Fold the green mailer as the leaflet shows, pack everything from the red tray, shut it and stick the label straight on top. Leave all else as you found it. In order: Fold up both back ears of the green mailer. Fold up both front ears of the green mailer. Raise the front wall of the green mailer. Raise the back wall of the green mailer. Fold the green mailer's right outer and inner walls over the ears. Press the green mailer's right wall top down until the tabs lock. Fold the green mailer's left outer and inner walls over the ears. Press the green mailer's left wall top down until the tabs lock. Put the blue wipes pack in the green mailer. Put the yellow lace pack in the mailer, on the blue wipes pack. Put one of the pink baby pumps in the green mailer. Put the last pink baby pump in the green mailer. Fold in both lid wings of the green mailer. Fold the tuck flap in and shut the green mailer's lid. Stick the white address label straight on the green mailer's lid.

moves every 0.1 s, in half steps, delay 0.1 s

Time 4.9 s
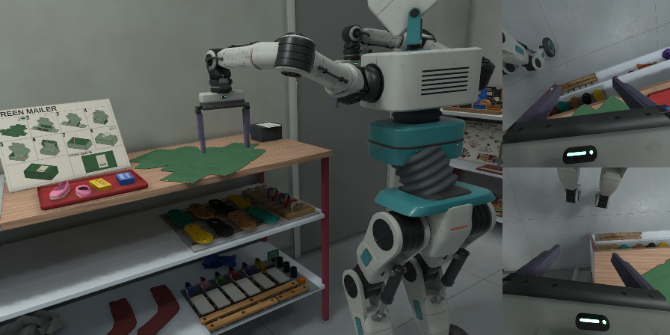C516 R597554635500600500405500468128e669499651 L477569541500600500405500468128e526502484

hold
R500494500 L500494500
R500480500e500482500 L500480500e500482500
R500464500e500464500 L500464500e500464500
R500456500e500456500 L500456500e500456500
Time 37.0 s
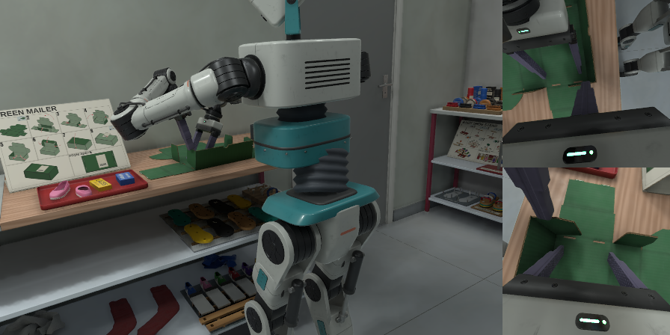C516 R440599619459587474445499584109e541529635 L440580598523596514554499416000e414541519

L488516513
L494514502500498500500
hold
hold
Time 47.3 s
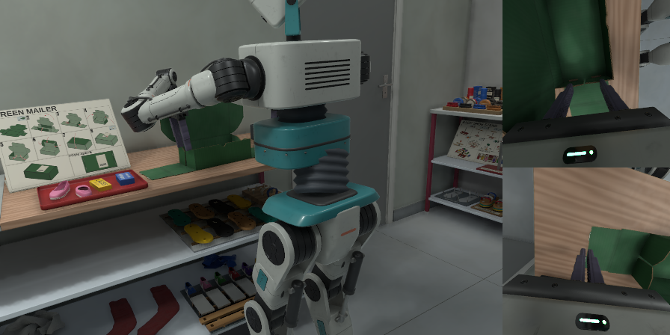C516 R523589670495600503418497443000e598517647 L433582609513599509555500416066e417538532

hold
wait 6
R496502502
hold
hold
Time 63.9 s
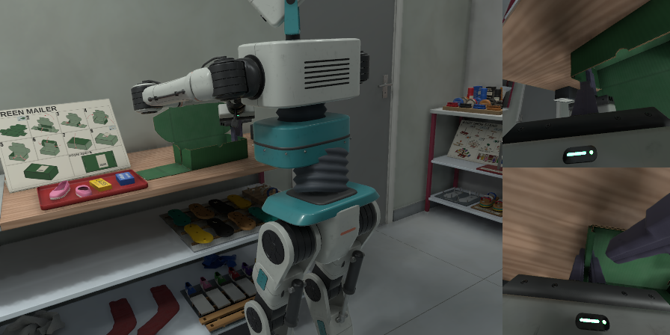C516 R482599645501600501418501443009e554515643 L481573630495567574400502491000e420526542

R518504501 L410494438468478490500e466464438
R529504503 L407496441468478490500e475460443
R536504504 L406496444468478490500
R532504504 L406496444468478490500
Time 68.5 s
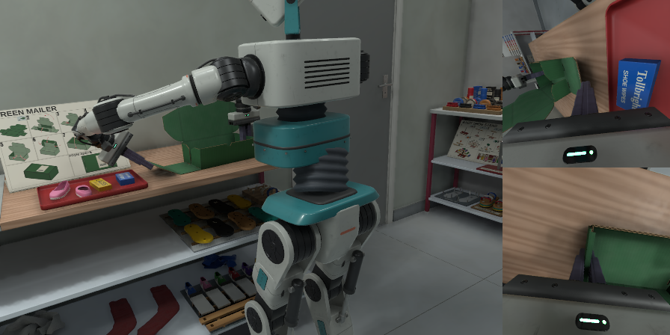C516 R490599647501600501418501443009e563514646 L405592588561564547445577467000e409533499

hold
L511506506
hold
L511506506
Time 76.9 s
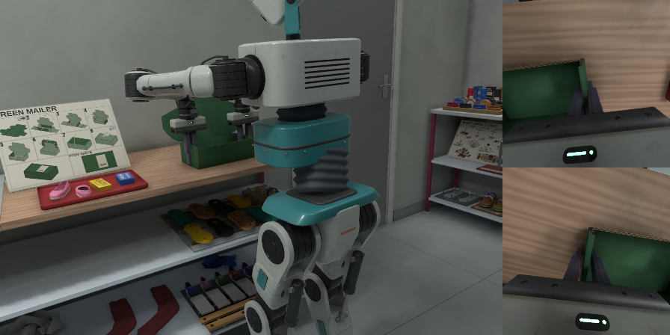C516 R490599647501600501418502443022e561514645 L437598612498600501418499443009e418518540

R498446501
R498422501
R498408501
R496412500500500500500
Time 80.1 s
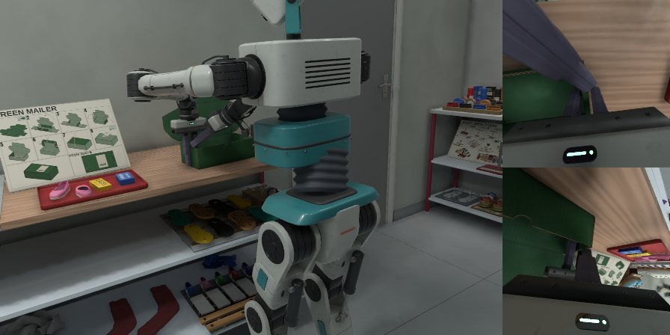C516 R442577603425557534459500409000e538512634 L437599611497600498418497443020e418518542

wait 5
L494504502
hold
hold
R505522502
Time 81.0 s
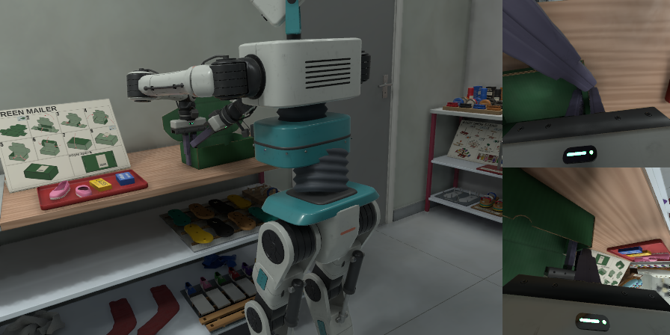C516 R442577603425556534459500409000e538512634 L437599611498600498418497443013e418518542

R502500504
R506488508494500490500
R514478514495500493500 L498500501501500502509
R540478525492504490500 L502500499
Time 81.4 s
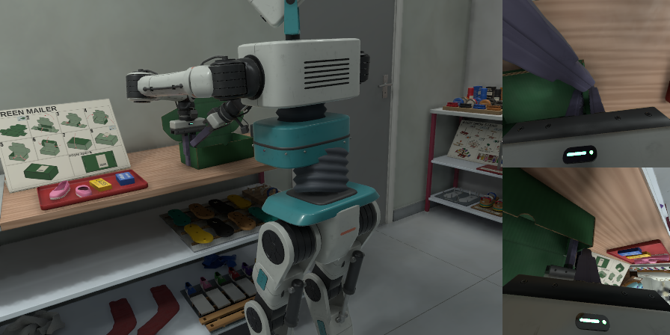C516 R442576603428561532459500409000e539509634 L437599612498600498418497443013e418518542

R565484536487510484500 L502500499500500500500
R578486548485514478500 L502500499
R582488553485514478540 L502498499
R578488559483516479500 L500484500
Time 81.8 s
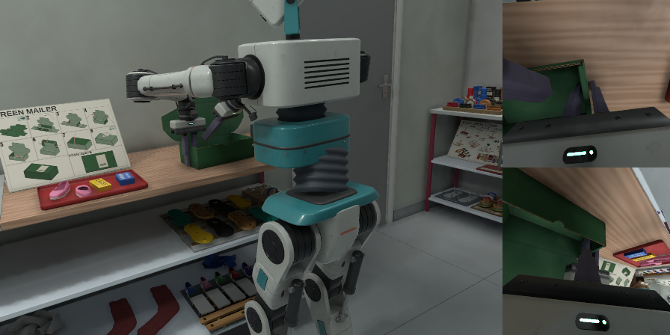C516 R454572611436571530454496411000e549502640 L437599612498600498418497443022e418518541

R572488564483516479500 L500466500
R569486567485516480500 L500438500
R569486569485516480500 L497414499
R569484569485516480500 L490404491e495450487
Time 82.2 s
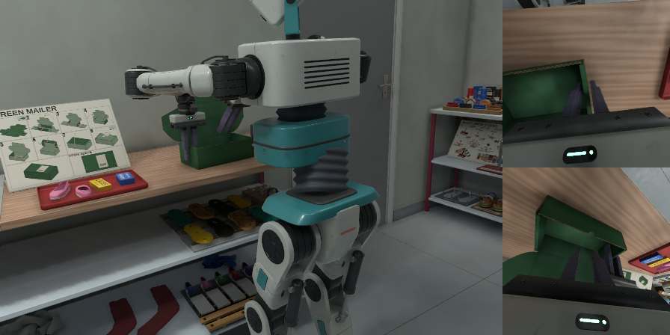C516 R470569624451583527443493418039e566497644 L437591611498600499418497443022e418515541

R569484567485516480500 L476412479501502502540e489452472
R569486567485516480500 L448450459503504501540e476476447
R569484567485516480500 L425488438504504500540e466494417
R568484565485516480500 L415504429505504502540
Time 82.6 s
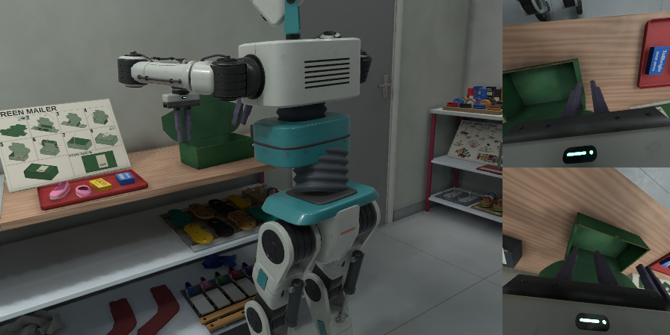C516 R486566639466592522433493426040e580495646 L431574607497600500417497444022e415506534

R568484565485514480500 L415506429505504502534
R569484567485514480500 L415506431505506502500
R569484567485516480500e518492497 L415508429506506504500
R564484562485516480500 L415506429506504504500
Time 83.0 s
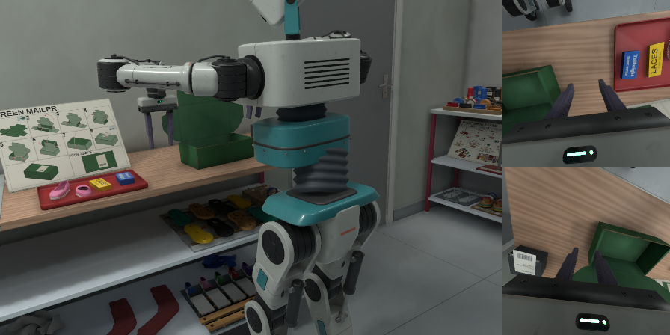C516 R501562653482597513425495435040e588495646 L412575592496600505415499447064e408508514

R560484556488514481500 L415506431505504502500
R545488542492510486500 L419504434505506502500e503504428
R528494527496506491500 L425504438505504502500e506502435
R512498514 L444504454503502503500
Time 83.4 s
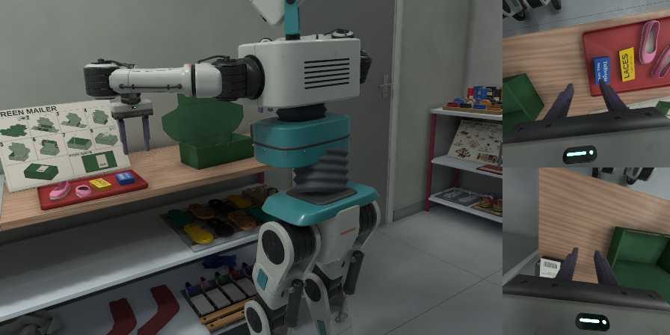C516 R514559664495600505418499443040e590494645 L394576577494599510413500450064e407510496

L464504471501502502500
R500500500500500500500 L482500488
R500500500 L494500496
hold
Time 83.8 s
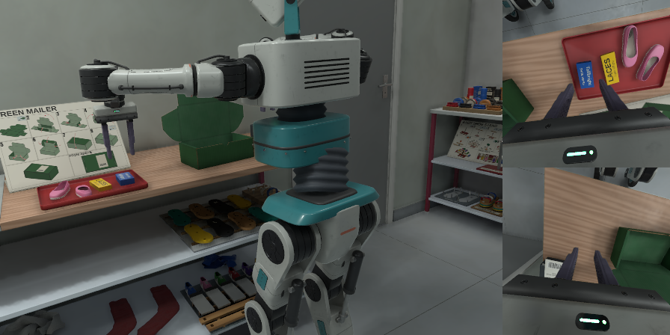C516 R515558666497600504417500444040e590494645 L385577570494599512412500452064e408511489

hold
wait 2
R499500498 L502500499
R501500497 L504498498
hold
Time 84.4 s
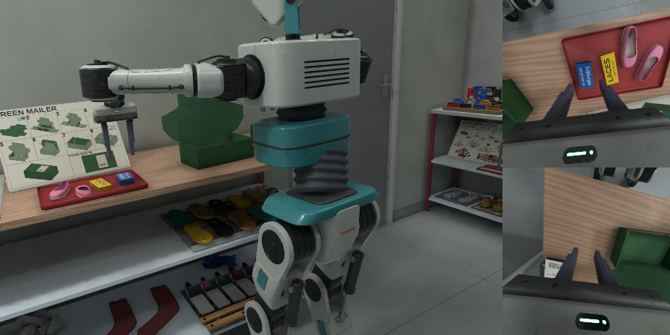C516 R515558666497600504417500444040e590494645 L385577570493599512412500452064e408511489

hold
hold
L501512502501500497500
L499528503504500494500
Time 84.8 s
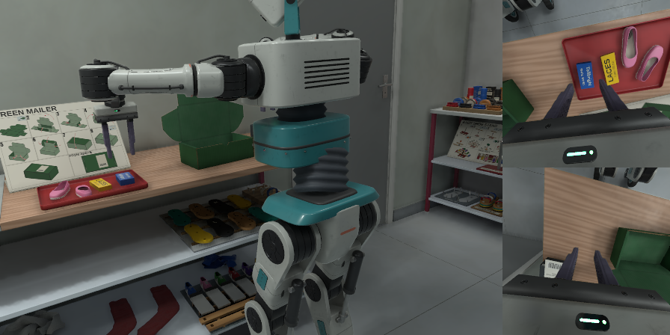C516 R515558666497600504417500444040e590493645 L386577570493599512412500452064e408511489

L498550505507500491500
L498564505507500491500
L499560503506500493500
L499548503
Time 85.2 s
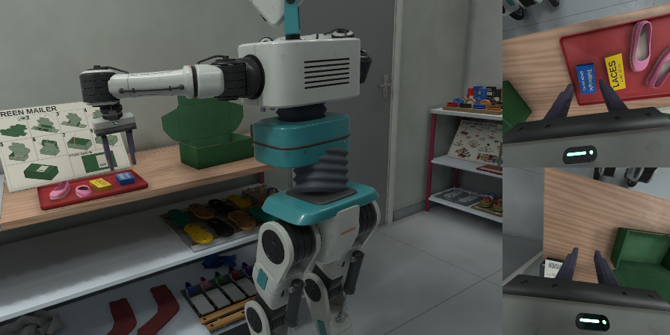C516 R515558666497600504417500444040e590494645 L385588571500599516413508452064e408514488

L499542503
L501538502
L501526502
L500516500
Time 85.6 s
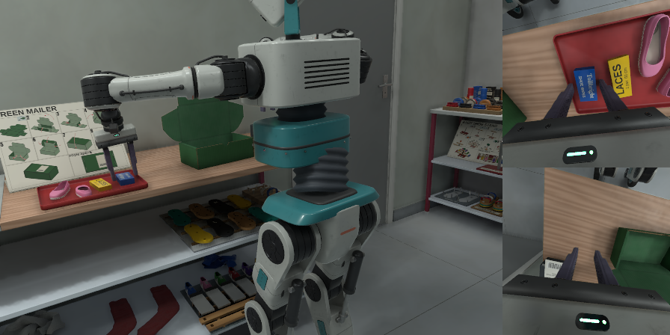C516 R515558666497600504417500444040e590494645 L385597571501599517413509452064e408517489

L500508500
hold
hold
L500500500500500500497
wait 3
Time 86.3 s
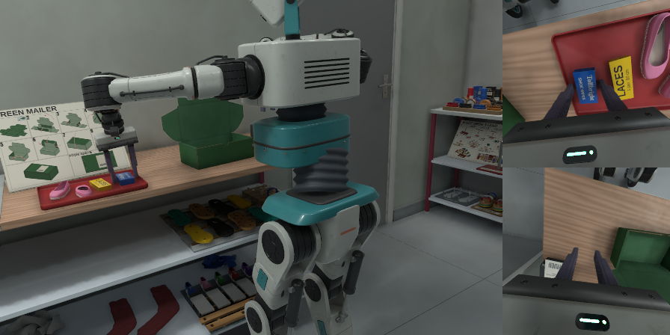C516 R515558666497600504417500444040e590494645 L385598571500599517413509452064e408518489

hold
L500498500500500500497
hold
L500500500500500500497
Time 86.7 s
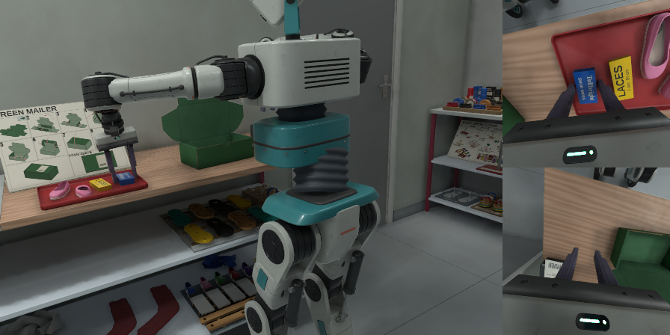C516 R515558666497600504417500444040e590494645 L385598571500599517413509452058e408518489

hold
L500500500500500500497
hold
L500500500500500500497
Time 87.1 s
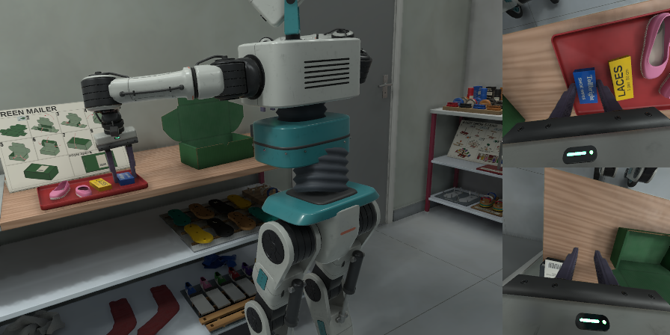C516 R515558666497600504417500444040e590494645 L385598571500599517413509452052e408518489

hold
L500500500500500500497
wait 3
L500494500
L500486500
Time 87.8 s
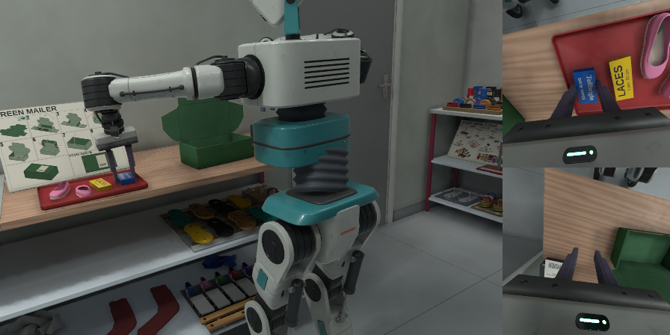C516 R515558666497600504417500444040e590494645 L385598571500599517413509452048e408518489

L500468500e499486498
L500452500e500480494
R500500500 L500436500
L500432500
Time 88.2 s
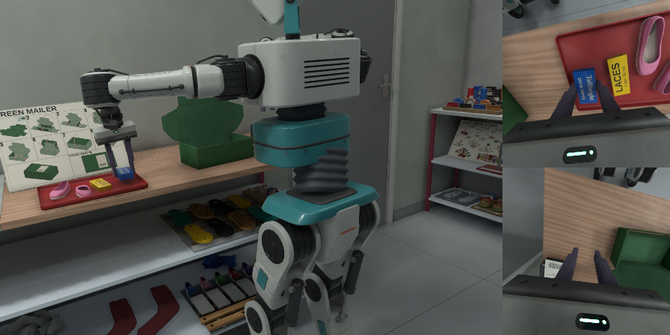C516 R515558666497600504417500444040e590493645 L385591571500599517413509452048e408515489

L500444500
L502464499
L500484500
hold
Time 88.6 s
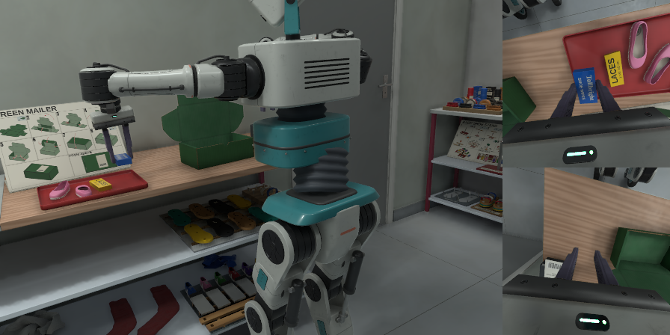C516 R515558666497600504417500444040e590494645 L385580571500599517413508452048e408512488

L500500500
hold
L503498501
L513496510500498500500
L528490521
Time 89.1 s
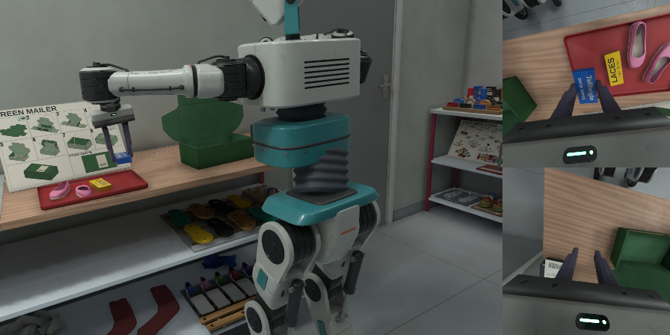C516 R515558666497600504417500444040e590494645 L385579571500599517413509452048e408512488

L552482537500496500500
L573476550500492500500
L583472561500490500500e496482547
L587470564500492500500e497478555
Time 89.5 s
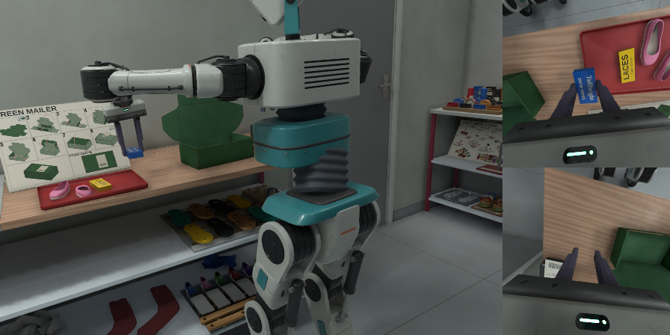C516 R515558666497600504417500444040e590494645 L396576578500599517415508449048e408511493

L589474565499492498500e499478561
L589478565499492498500
L588484568
L588494572502498499500
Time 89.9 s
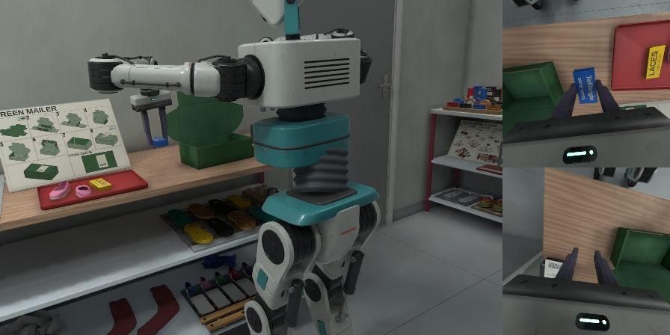C516 R515558666497600504417500444040e590494645 L415570592499599516418508443048e408507507

L586500573
L584502574
L585502575e530490589
L587504575e536492589
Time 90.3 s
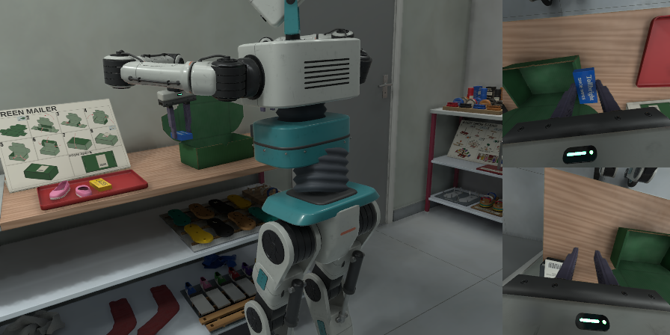C516 R515558666497600504417500444040e590494645 L434569608499599516419508442048e411506525

L587502575e545492589
L584502574
L584502574
L584504574
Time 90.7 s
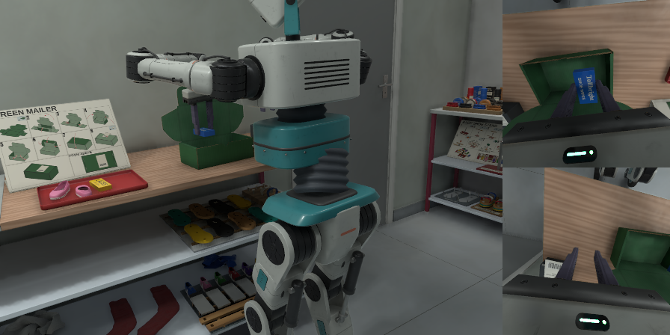C516 R515558666497600504417500444040e590494645 L453570624499599516419508442048e421504545

L582516572
L575532567e569514569
L552564548e549528545
L524588527e524544522
